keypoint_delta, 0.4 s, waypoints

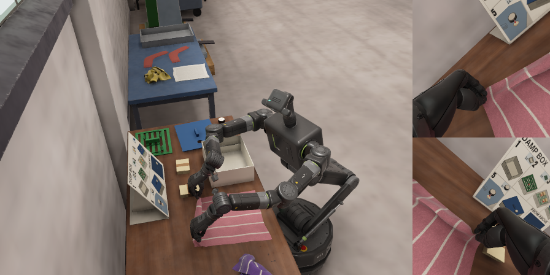R -141 1296 1331, 0 100 0, -99 0 -16, 0, tips 14 39 125, 24 50 126, 5 51 126, -12 47 122, -27 49 109. L -122 1302 1088, 0 100 0, 100 0 9, 0, tips 14 -42 124, 21 -53 126, 4 -51 125, -12 -52 122, -28 -55 109. Base. Camera 1356, -4 58 81, 100 7 0

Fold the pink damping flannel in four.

R499500500t503523491i496487494m500494497r500501500l500500500 L486525501536500501461499499t500521500i499479500m500478500r500479500l500479500 B500500500
